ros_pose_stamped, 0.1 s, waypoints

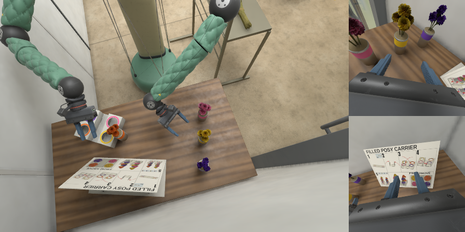R 970 -153 321, 81 8 -57, 10 -99 0, 39. L 921 238 123, 56 62 -56, 74 -67 0, 80. Base. Camera 1168 248 1059, -32 -4 -95, 9 99 -7
right_pose: {position: {x: 0.9699, y: -0.1529, z: 0.3210}, orientation: {x: -0.886, y: -0.044, z: -0.460, w: 0.024}}
right_gripper: {position: 0.0390}
left_pose: {position: {x: 0.9215, y: 0.2375, z: 0.1225}, orientation: {x: -0.807, y: -0.355, z: -0.430, w: 0.192}}
left_gripper: {position: 0.0801}
base: {forward: 0.0000, left: 0.0000, turn_left: 0.000}

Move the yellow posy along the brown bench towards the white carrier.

right_pose: {position: {x: 0.9704, y: -0.1536, z: 0.3205}, orientation: {x: -0.889, y: -0.044, z: -0.455, w: 0.026}}
left_pose: {position: {x: 0.9341, y: 0.2874, z: 0.1244}, orientation: {x: -0.785, y: -0.402, z: -0.419, w: 0.216}}
base: {forward: 0.0000, left: 0.0001, turn_left: 0.001}
